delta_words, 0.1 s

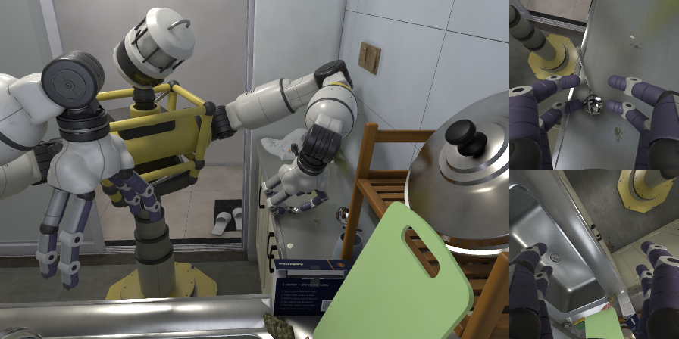R -299 485 600, 0 100 0, 44 0 90, 202, tips 29 -117 235, 29 116 235, -29 116 235, -29 -116 235. L 142 655 1021, -14 87 48, 96 0 29, 55, tips 29 40 217, 29 -40 217, -29 -40 217, -29 41 217. Camera 678, 2 46 89, 100 -3 0

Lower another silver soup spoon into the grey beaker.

R down 1i500500500m500500500r500500500 L down 3 tipaway 0 open 1t500500500i500500500m500500501r500500500
